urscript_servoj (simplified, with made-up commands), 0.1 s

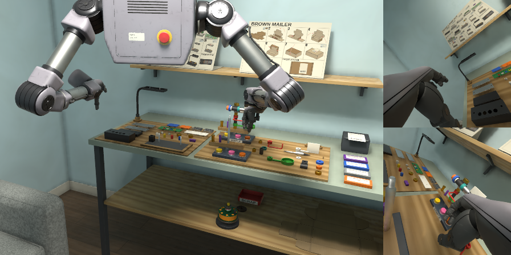R joints -27 42 115 39 -42 3, 374 -389 903, 5 7 -100, 97 25 7, 30, tips 15 24 125, 23 70 125, 5 70 125, -11 40 66, -27 38 59. L joints -44 21 136 -17 -27 34, 339 310 1030, 50 0 -86, -86 0 -50, 96, tips 15 12 123, 26 -105 124, 5 -106 125, -16 -106 122, -40 -102 103. Torso joints 651. Base. Camera -1147 -195 1377, 95 5 -30, 6 -100 2
right: servoj([-0.4696, 0.7412, 2.0141, 0.6794, -0.7247, 0.0468])
right: rq_move(174)
right: set_thumb([0.015, 0.024, 0.125])
right: set_index([0.023, 0.070, 0.125])
right: set_middle([0.005, 0.070, 0.125])
right: set_ring([-0.011, 0.040, 0.066])
right: set_little([-0.027, 0.038, 0.059])
left: servoj([-0.7734, 0.3597, 2.3815, -0.2893, -0.4747, 0.5924])
left: rq_move(0)
left: set_thumb([0.015, 0.012, 0.123])
left: set_index([0.026, -0.105, 0.124])
left: set_middle([0.005, -0.106, 0.125])
left: set_ring([-0.016, -0.106, 0.122])
left: set_little([-0.040, -0.102, 0.103])
set_torso([0.651])
set_base([0.000, 0.000, 0.0000])

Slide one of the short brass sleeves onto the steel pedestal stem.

right: servoj([-0.4827, 0.7547, 2.0164, 0.6791, -0.7134, 0.0558])
right: set_index([0.022, 0.070, 0.125])
right: set_middle([0.005, 0.069, 0.125])
right: set_ring([-0.012, 0.040, 0.065])
right: set_little([-0.028, 0.038, 0.059])
left: servoj([-0.7784, 0.3408, 2.3873, -0.2754, -0.4739, 0.5635])
set_base([-0.012, -0.008, 0.0144])
